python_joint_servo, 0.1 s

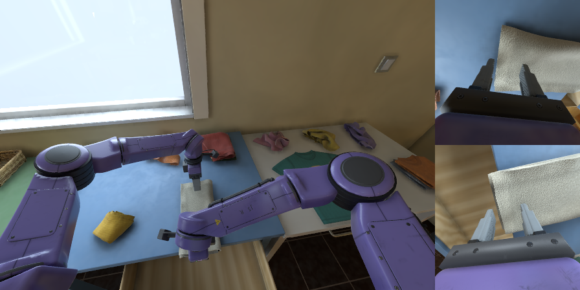R joints 103 0 71 114 63 81 -15, 299 94 868, 14 4 -99, 95 28 14, 51. L joints 98 35 67 84 79 91 -55, 534 163 867, -14 -4 -99, -95 -29 14, 51. Torso joints 729. Base. Head 9 41. Camera 133 13 1453, 74 11 -66, 15 -99 0
right.servo_j([1.791, -0.006, 1.244, 1.983, 1.091, 1.417, -0.270])
right.gripper.move(0.051)
left.servo_j([1.710, 0.604, 1.176, 1.474, 1.383, 1.593, -0.959])
left.gripper.move(0.051)
torso.move(0.729)
base.move(0.000, 0.000, 0.000)
head.move(0.151, 0.721)

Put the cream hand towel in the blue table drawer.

right.servo_j([1.765, -0.018, 1.215, 1.971, 1.066, 1.395, -0.252])
left.servo_j([1.681, 0.597, 1.173, 1.462, 1.378, 1.564, -0.950])
